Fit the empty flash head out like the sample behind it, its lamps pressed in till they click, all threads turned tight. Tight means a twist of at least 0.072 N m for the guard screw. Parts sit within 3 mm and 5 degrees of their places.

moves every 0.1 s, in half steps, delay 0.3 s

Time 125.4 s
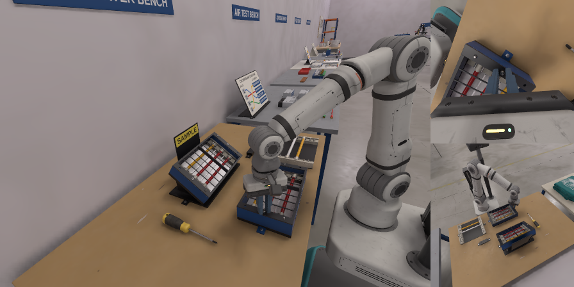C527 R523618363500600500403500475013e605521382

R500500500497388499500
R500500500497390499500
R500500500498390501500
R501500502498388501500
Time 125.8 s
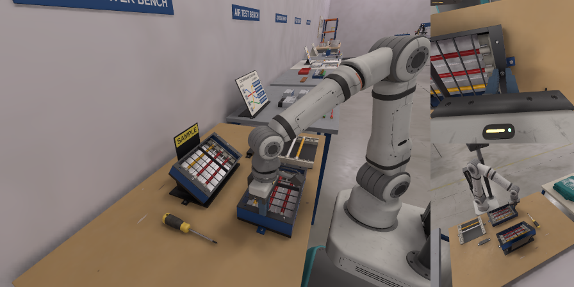C527 R523618363500600500454500411013e605521382

R500500500500388500500
R500500500500390500500
R500498500497390499500
R500498500497388499500
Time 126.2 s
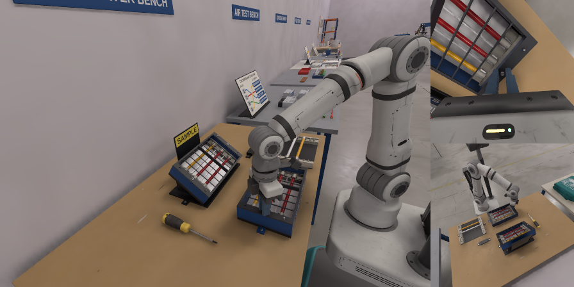C527 R523618363500600500536500407013e605521382

R500500500498388501500
R502500499498388501500
R500500500498390501500
R500500500500390500500
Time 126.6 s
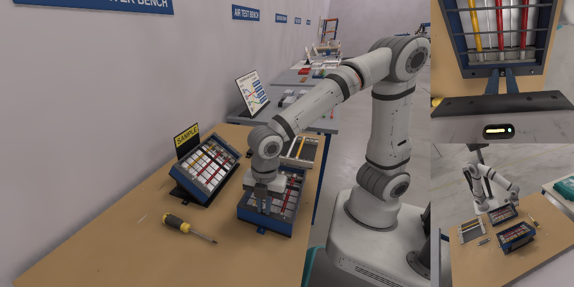C527 R523618363500600500593500464013e605521382

R500500500500388500500
R500498500497388499500
R500500500497390499500
R500500500498390501500
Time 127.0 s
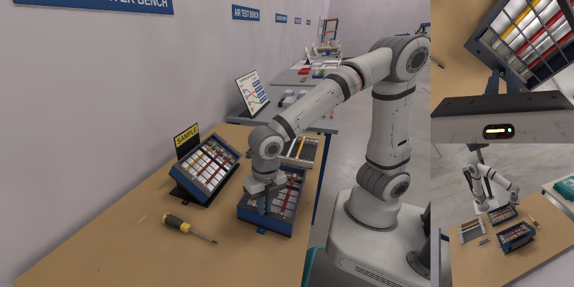C527 R523618363500600501589500545013e605521382

R500500500498388501500
R500500500498414501500
R500500500500458500500
hold
